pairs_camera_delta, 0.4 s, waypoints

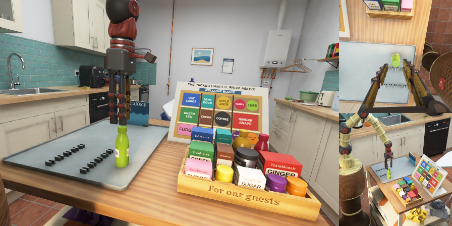R -139 5 477, -7 97 23, -12 22 -97, 46. Base. Camera 288, 7 -97 -22

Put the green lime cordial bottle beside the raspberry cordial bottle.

position x=-4 y=+31 z=+8 rotation rx=-0.2 ry=-0.5 rz=+0.0 grip=-28 | base forward=+0 left=+0 turn_left=+0.0
